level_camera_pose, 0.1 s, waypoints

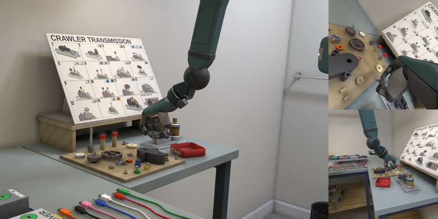R -22 288 1160, -4 99 11, -93 -8 35, 0, tips 19 36 107, 19 53 108, 7 45 66. Base. Camera 336, 1 17 99, 100 -5 0
R495572540496599511407492535000t500500500i500500500m500500500 B500500500

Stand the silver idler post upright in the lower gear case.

R497567523495599510404493525000t500503498i501496498 B501500499
